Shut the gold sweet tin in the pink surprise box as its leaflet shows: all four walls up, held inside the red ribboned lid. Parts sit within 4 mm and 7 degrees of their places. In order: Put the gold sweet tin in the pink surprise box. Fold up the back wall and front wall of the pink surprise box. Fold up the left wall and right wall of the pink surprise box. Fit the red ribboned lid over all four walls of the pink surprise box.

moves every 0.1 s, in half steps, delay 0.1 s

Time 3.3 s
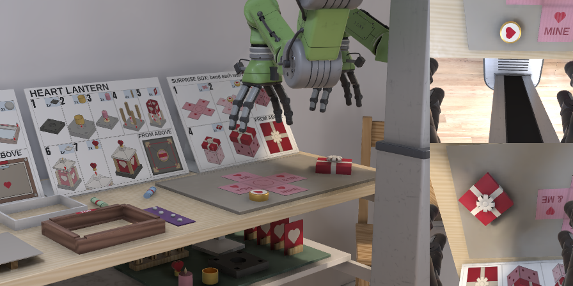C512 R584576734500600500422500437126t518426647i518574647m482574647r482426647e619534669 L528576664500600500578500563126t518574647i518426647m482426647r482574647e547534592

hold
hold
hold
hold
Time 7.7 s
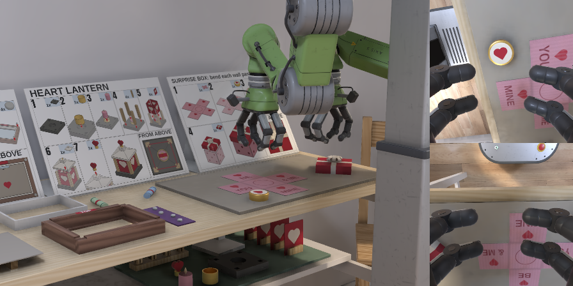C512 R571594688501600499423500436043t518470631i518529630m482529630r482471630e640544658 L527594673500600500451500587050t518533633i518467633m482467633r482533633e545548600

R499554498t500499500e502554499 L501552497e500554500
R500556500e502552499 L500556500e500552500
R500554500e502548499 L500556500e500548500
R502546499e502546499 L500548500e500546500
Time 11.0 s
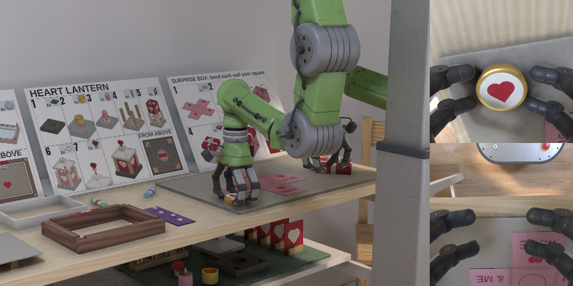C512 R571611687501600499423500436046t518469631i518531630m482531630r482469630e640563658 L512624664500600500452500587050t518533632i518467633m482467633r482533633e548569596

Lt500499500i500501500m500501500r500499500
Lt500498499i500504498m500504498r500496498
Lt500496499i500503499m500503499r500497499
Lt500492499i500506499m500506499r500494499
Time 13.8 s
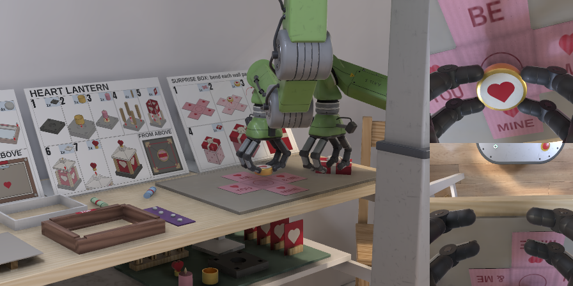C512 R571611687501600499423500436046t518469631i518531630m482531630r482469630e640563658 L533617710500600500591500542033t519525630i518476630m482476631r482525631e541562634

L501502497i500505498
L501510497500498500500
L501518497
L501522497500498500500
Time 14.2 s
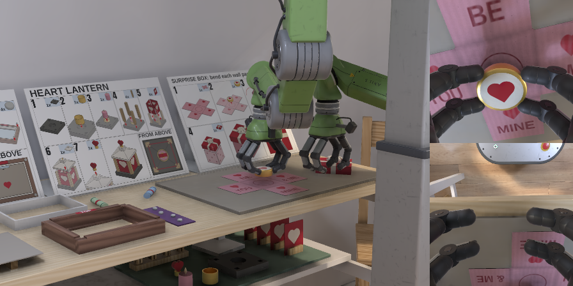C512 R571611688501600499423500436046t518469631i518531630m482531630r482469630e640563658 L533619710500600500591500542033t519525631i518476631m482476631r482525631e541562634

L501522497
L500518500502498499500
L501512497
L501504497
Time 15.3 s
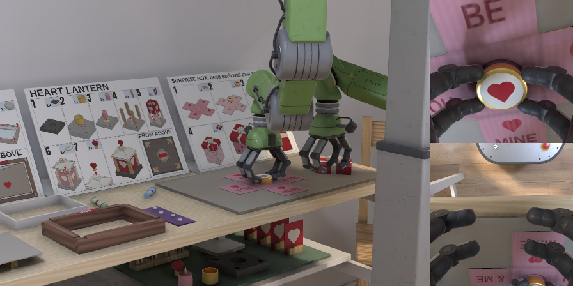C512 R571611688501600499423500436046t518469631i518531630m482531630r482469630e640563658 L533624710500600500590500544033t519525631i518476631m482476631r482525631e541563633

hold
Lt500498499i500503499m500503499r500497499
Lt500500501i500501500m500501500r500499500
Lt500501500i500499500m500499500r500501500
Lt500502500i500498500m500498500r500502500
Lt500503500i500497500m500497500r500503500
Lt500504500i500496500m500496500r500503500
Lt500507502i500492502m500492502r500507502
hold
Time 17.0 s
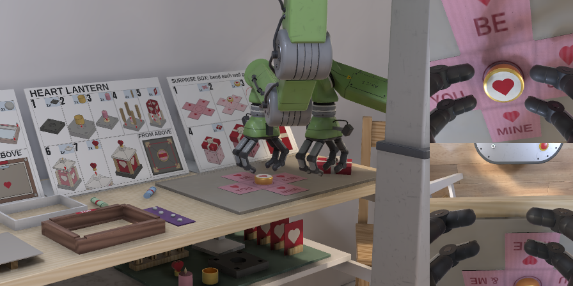C512 R569613686502600499423501436046t518469631i518531630m482531630r482469630e638563660 L531617712499600500589501545051t519534633i518467633m482466633r482533633e540561636

R473512482 L439498574501484502500
R473512482 L437502575503482501500
R477510482 L439504569504484501500
R482508483 L449504560504486501500
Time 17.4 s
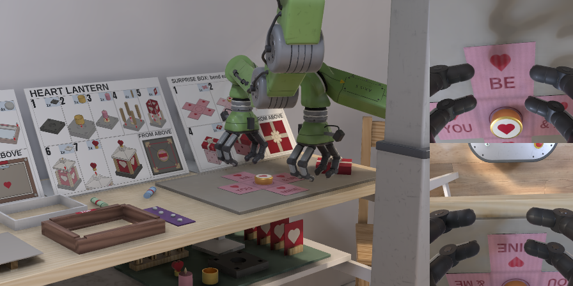C512 R563615682501600499423500437046t518469631i518531630m482531630r482469630e635565662 L519616727499600499583501555051t519534633i518467633m482466633r482533633e534554652

R484506484 L456504551503488501500
R485506486 L465504540503490501500
R489504491 L477502527
L491500511503498501500
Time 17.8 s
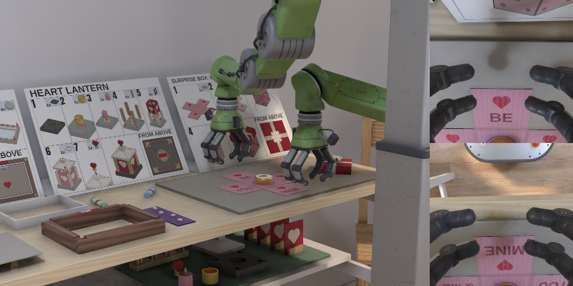C512 R558617679501600499423500437046t518469631i518531630m482531630r482469630e633566664 L508617740499600500578501563051t519534633i518467633m482466633r482533633e528544665

L498498501503498501500
hold
hold
hold
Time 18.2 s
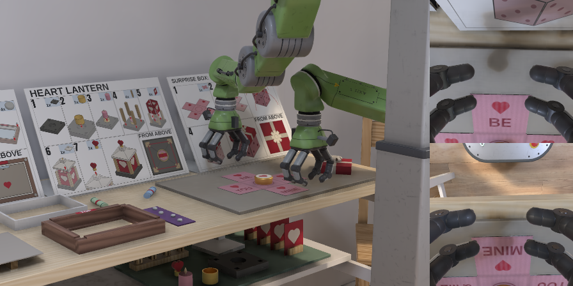C512 R558617679501600499423500437046t518469631i518531630m482531630r482469630e632566664 L508617741499600501577501564051t519534633i518467633m482466633r482533633e528543666

R496512501 L504512494t500497498i500502498m500503498r500498498
R495524504499502498500 L508524491502502499500i500504499m500504499r500496499
R494530502 L508530491i500502498m500502498r500498498
R497532499500500500500 L502530495t500498499i500504499m500503499r500497499
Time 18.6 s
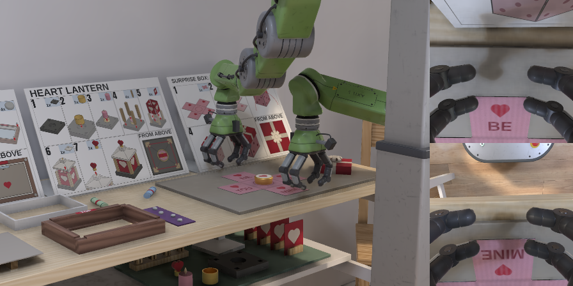C512 R558621680502600499422500437046t518469631i518531630m482531630r482469630e631567664 L509621740499600501578500563046t519531631i518469631m482469631r482531632e528544665

R499526498 L501526497t500495498i500509496m500509496r500492496
R502518499 L501518497t500501500i500499500m500499500r500501500
R500508500 L501508497t500502500
R500502500 L502502495t500503501
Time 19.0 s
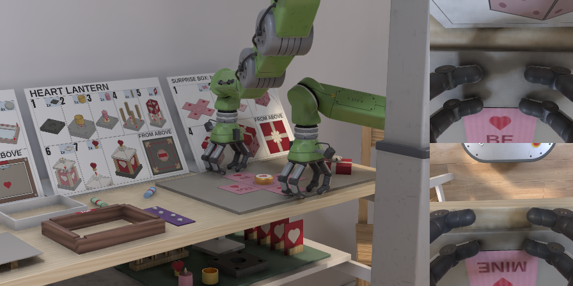C512 R557626680502600499422500437046t518469631i518531630m482531630r482469630e631568664 L509626740499600501578500563040t519529630i518473629m482473629r482527630e528544666

R497500503 L506500492
R494500506 L507502489r500503501
R494500506m500500501 L507502489m500498501
R495500504r500500501 L505502490
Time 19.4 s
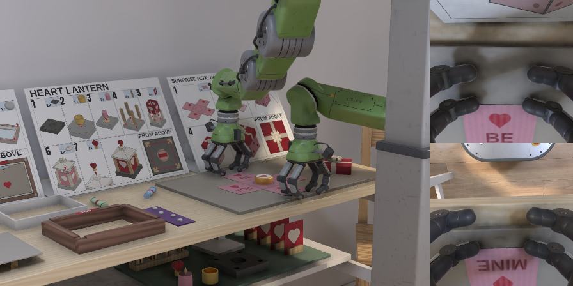C512 R556626681501600499422500437046t518469631i518531630m482531630r482469630e631568664 L510626739499600502578500563046t519531631i518469631m482470630r482530630e528545665

R497500503 Lm500498501
hold
hold
R497498503 L504498492
R497492503 L506492492
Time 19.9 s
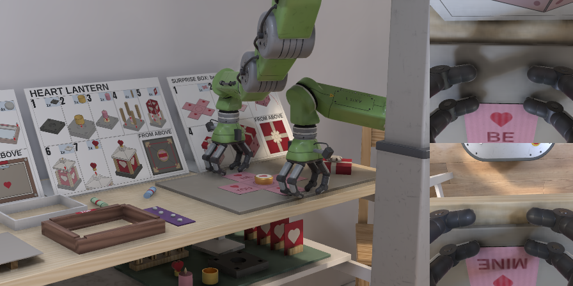C512 R556626681501600498422500437046t518469631i518531630m482531630r482469630e630568664 L510626738499600502578500563046t519531631i518469631m482469630r482531631e529546664

R495482504 L506484492
R493472504 L509478489
R490464508 L510470486
R489460510 L513468483
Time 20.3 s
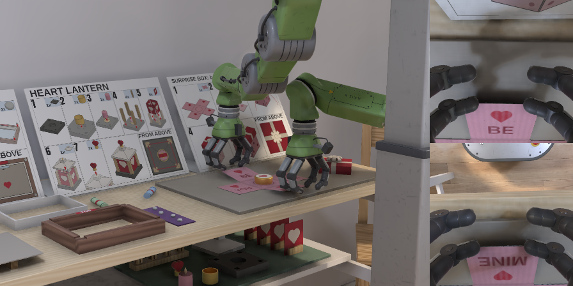C512 R556622682502600498422500437046t518469631i518531630m482531631r482469631e630568664 L510621738498600502578500563046t519531631i518469631m482469631r482531631e529547663

R484462516 L516468478
R483466518 L519470475
R481468524 L520474472
R479472524 L522478471
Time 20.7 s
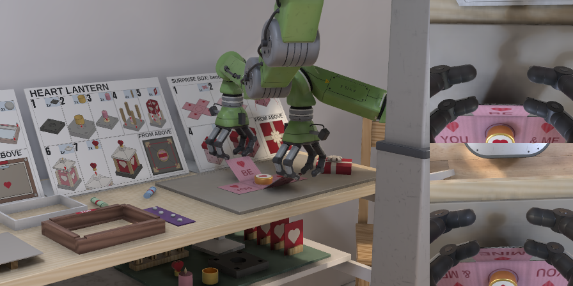C512 R554614684501600499422500437046t518469631i518531630m482531631r482469631e626566665 L513613735499600503578499563046t519531631i518469631m482469630r482531631e531549659

R479476526 L522482471
R479480526 L522486471r500500501
R479484524500500500500 L522488471497500499500
R480490522503500501500 L521492474495500498500
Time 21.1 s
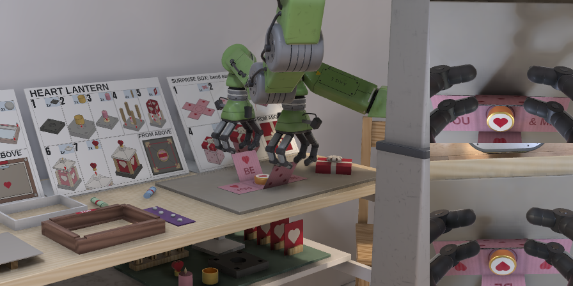C512 R549609690501600499422500437046t518469631i518531630m482531630r482469630e620565667 L517608730499600502578499563046t519531631i518469631m482469630r482531630e533551654

R484496520508500506500 L519496475492500494500
R485500518514500510500 L518500477489500491500
R485506518520500516500r500499501 L517506475482500485500
R484508520527500523500 L519510475475500481500m500500501
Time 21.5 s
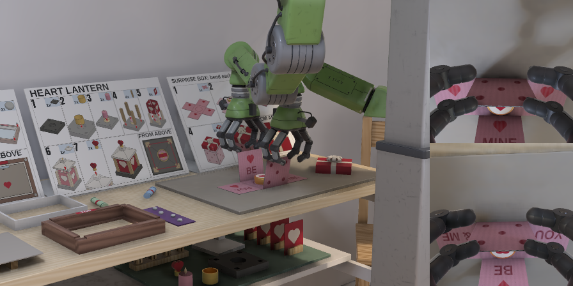C512 R545608694495600506422500437046t518469631i518531630m482531631r482469631e618565667 L521607725504600496578500563046t519531631i518469631m482468631r482531631e534551652

R482510521532500527500 L521508474474500479500m500501500r500499500
R480512522532500527500r500500499 L521510474478500480500
R480514522527500524500 L521512474482500485500r500500499
R482514521522500520500 L521512474486500490500
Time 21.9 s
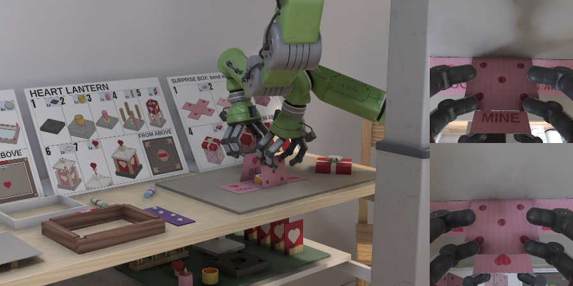C512 R541610700478593528422500437046t518469631i518531630m482531631r482469631e627568665 L525610720518596478578500563046t519531631i518469631m482468631r482531631e531547657

R485512518513498513500 L518510477494500494500
R486508515m500500499 L512508481
R491504510 L508504487
hold
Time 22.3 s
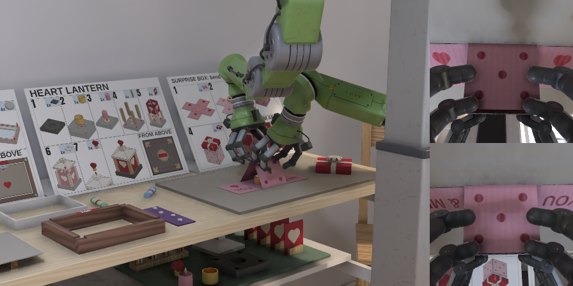C512 R537612705471589535423500437046t518469631i518531630m482531631r482469630e629569664 L528612715521594474578500563046t519531631i518469631m482469631r482531630e532548657

R504498494 L499498503m500501499
R512494485499502498500 L491494511
R519490476491500492500 L482490521504500505500
R525488468482500483500m500500501 L476488527512500511500
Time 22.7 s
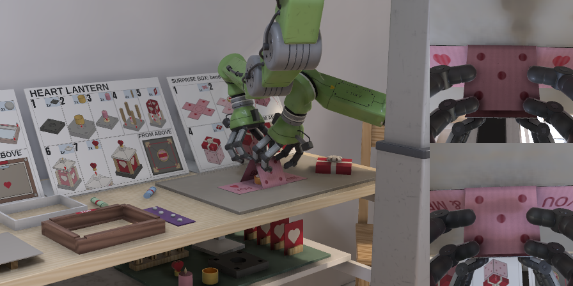C512 R539612703472590534422500437046t518469631i518531630m482531630r482469630e630569664 L527611717521594474578500563046t519531631i518469631m482470630r482531630e531547657

R530490464468500473500 L472490531524500519500m500499500
R529492461459500466500 L471494533532500525500
R529498461459500466500 L471502533532500525500
R527506461468500473500 L471508533526500521500
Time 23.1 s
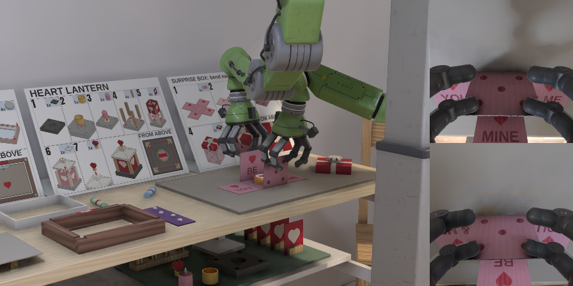C512 R545610695491599511423500437046t518469631i518531630m482531631r482469630e624568666 L521610725507599491578500563046t519531631i518469631m482469630r482531630e532549655

R526514466480500484500 L474514530517500513500
R528520471491498492500 L475518526509496508500
R543522483497482497500 L460520514503482503500
R558520497499466498500 L445518500503466501500
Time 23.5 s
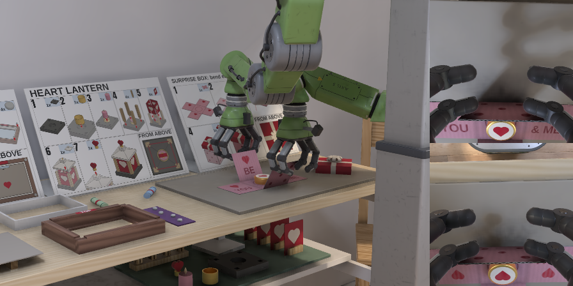C512 R552614688501600499424500435046t518469631i518531630m482531631r482469630e622567666 L514614731499600501576500565046t519531631i518469631m482469630r482531630e533552655

R563514517500452500500 L438514479501452502500
R558508535500442500500 L443510458500442500500
R547504551502440499500 L453504442502440499500
R534502562502440499500 L465500434500440500500
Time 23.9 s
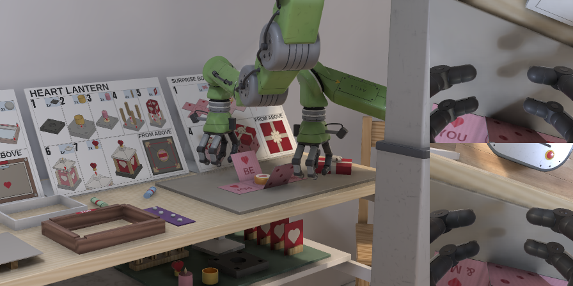C512 R564617693501600498453499412046t518469631i518531630m482531631r482469630e632566661 L502617726499600501547500588046t519531631i518469631m482469630r482531630e528552653

R521500569502440499500 L480498429498440501500
R510498573502440499500 L492498427498440501500
R500498574502440499500 L502500425498440501500
R494498574502440499500 L506500424498440501500
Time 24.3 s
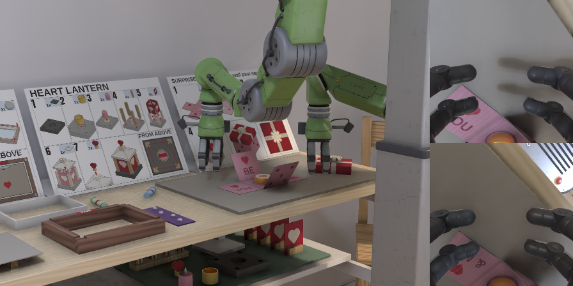C512 R568617708501600499496499400046t518469631i518531630m482531631r482469630e628564660 L498616711498600501504499600046t519531631i518469631m482469630r482531630e528559641

R489498573502440499500 L512500424498440501500
R485498573502440499500 L515500425498440501500
R484498569502444499500 L518500430497444499500
R485496562504450501500 L517500439497452499500
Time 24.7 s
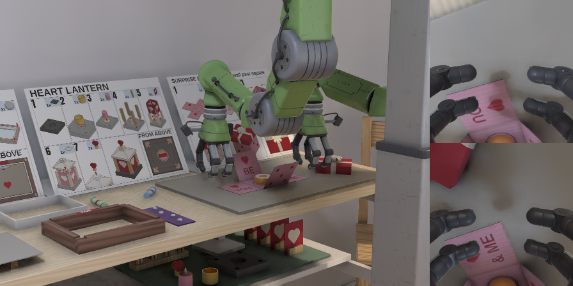C512 R566617724502600499539499408046t518469631i518531630m482531631r482469630e619563668 L500616695498600500460499592046t519531631i518469631m482469630r482531630e533564627

R487496549503460501500 L515500451498462501500
R491498535502470499500 L512500460498470501500
R494498521502484499500 L509500476
L504500492499496498500
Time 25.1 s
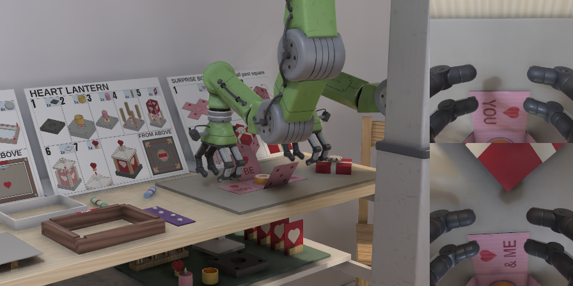C512 R563617733502600501561499421046t518469631i518531630m482531631r482469630e613562675 L502616686498600499439499579046t519531631i518469631m482469630r482531630e537567618

L502500499
L502500499500500500500
hold
hold
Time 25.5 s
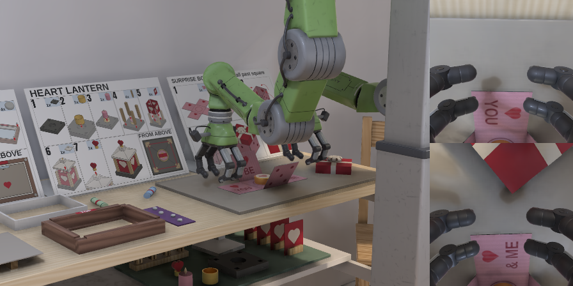C512 R563617735502600501563500422046t518469631i518531630m482531631r482469630e612562676 L503617685498600499437500578046t519531631i518469631m482469630r482531630e537567617

hold
hold
R501498497
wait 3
R499514498 L500514500
R499528498501498502500 L501528502
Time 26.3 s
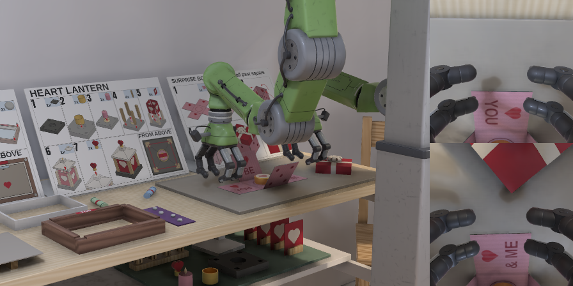C512 R563617734502600501563500422046t518469631i518531630m482531631r482469630e612562676 L503617685498600499437500578046t519531631i518469631m482469630r482531630e537567617

R499536498 L501534502500498500500
R500534500 L503534501
R500528500 L502528499
R501518497 L501518497
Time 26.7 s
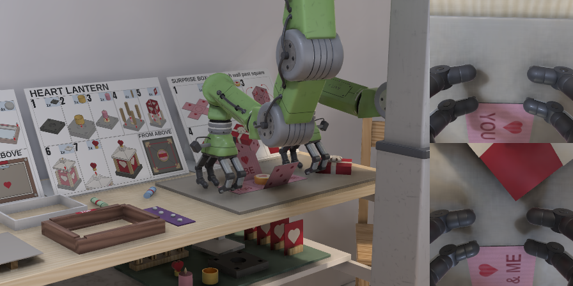C512 R563624734501600501564500423046t518469631i518531630m482531631r482469630e613564675 L503624686499600498436500577046t519531631i518469631m482469630r482531630e537568617

R501510496 L501508497
L502502499
R496502495 L507502502m500500501r500500501
R493502492r500500501 L508502506
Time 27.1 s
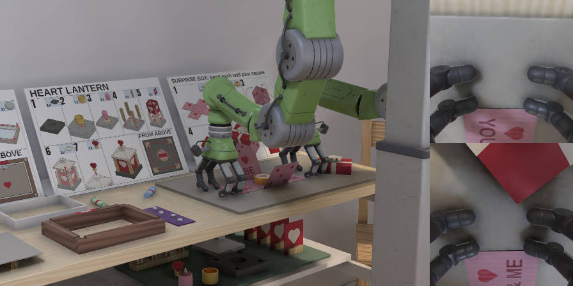C512 R563626734501600501564501423046t518469631i518531630m482530630r482469630e613564675 L503626686498600499436500577046t519531631i518469630m482469630r482531630e537569617

R493502492m500501501 L508500506m500500501
R496502493 L508502504
R498502494 Lm500500501
hold
Rm500502501 Lr500501501
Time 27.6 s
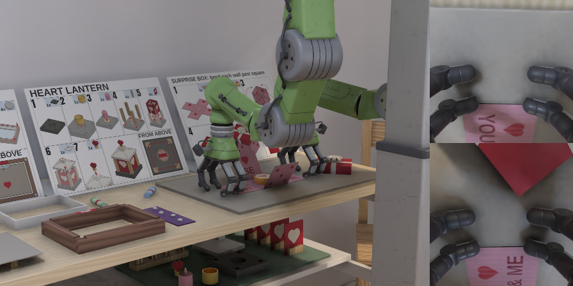C512 R561626734501600502564501423046t518469631i518531630m482530630r482469630e612564675 L504626687498600499436500577046t519531631i518469631m482469630r482531630e537568618

hold
L504500501
R498498494m500502502 L504496501m500500502
R498492494 L505492502
R497482492 L506482504m500499501r500501501
R495472491 L508472504
R492466488r500498500 L513464506
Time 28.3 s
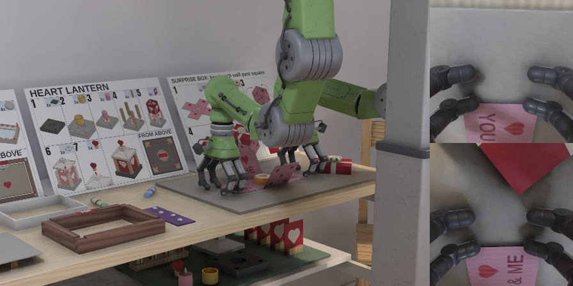C512 R561624734501600502563501423046t518469631i518531630m482531631r482470631e613564675 L504624687498600499436500577046t519531631i518469631m482470632r482531631e537568618

R487462486 L516460509
R483462482 L519462512
R480466479m500503501 L522466516m500498500
R478472478m500503501 L525470519
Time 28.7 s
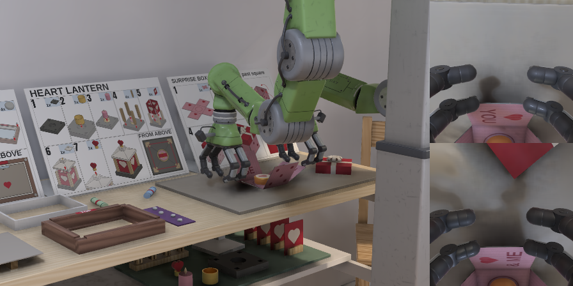C512 R560616732501600502564501423046t518469631i518531630m482530631r482469631e612562675 L506616688498600499436499577046t519531631i518469631m482470631r482531631e537567619

R475474477 L526474521r500501500
R475478477 L528478520
R474480475r500499501 L528480520e500498519
R477486476e492488501 L527486518e500502519
